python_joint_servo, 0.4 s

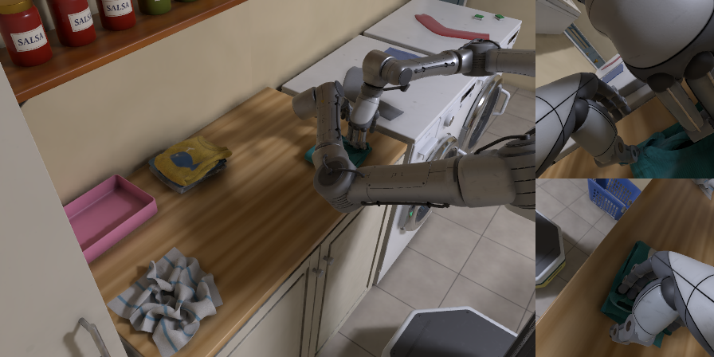R joints 54 42 -57 111 75 -82 -19, 568 -106 57, 0 -33 -94, -2 94 -33, 50, tips 13 17 134, 25 83 135, 7 83 135, -11 84 132. L joints 56 19 -48 76 90 -54 -44, 675 -112 56, 1 -34 -94, -3 94 -34, 49, tips 13 -18 134, 25 -84 136, 7 -84 135, -11 -84 131. Torso joints 769. Base. Camera 54 969 915, 49 -56 -67, -76 -65 0
right.servo_j([0.950, 0.729, -0.992, 1.929, 1.303, -1.423, -0.336])
right.gripper.move(0.050)
right.move_thumb(0.013, 0.017, 0.134)
right.move_index(0.025, 0.083, 0.135)
right.move_middle(0.007, 0.083, 0.135)
right.move_ring(-0.011, 0.084, 0.132)
left.servo_j([0.982, 0.333, -0.836, 1.324, 1.575, -0.934, -0.772])
left.gripper.move(0.049)
left.move_thumb(0.013, -0.018, 0.134)
left.move_index(0.025, -0.084, 0.136)
left.move_middle(0.007, -0.084, 0.135)
left.move_ring(-0.011, -0.084, 0.131)
torso.move(0.769)
base.move(0.000, 0.000, 0.000)

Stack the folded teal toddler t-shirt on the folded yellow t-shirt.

right.servo_j([0.920, 0.764, -0.950, 1.983, 1.295, -1.369, -0.357])
right.move_thumb(0.013, 0.018, 0.134)
right.move_middle(0.007, 0.084, 0.135)
right.move_ring(-0.011, 0.085, 0.132)
left.servo_j([1.024, 0.366, -0.903, 1.394, 1.491, -0.923, -0.656])
left.move_thumb(0.014, -0.018, 0.134)
